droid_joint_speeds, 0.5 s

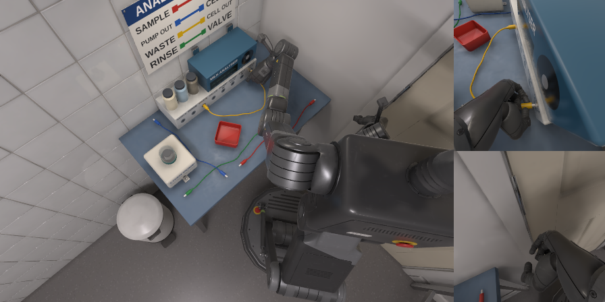R joints 13 13 -56 130 -34 -115 132, 362 -82 130, 64 30 -71, 25 -95 -17, 9, tips 17 30 106, 18 64 107, 6 44 74, -10 40 66, -22 39 60. L joints 40 4 -5 60 -23 -98 160, 575 347 29, 58 23 -78, 76 -50 42, 0, tips 9 -42 103, 18 -60 107, 7 -45 62, -10 -43 56, -22 -41 51. Torso joints 370. Base. Camera -196 338 958, 37 6 -93, 18 -98 1

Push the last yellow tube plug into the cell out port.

[0.00, 0.00, 0.00, 0.00, 0.00, 0.00, 0.00, 0.90, 0.000, 0.000, 0.000, 0.000, 0.000, 0.000, 0.000, 0.000, 0.000, 0.000, 0.000, 0.000, 0.000, 0.000, 0.000, -0.09, 0.00, -0.03, 0.16, 0.02, -0.02, -0.10, 1.00, -0.012, 0.066, 0.046, -0.017, -0.066, 0.051, 0.000, 0.001, 0.019, 0.001, 0.004, 0.016, 0.002, 0.005, 0.011, 0.000, 0.000, 0.000, 0.000]
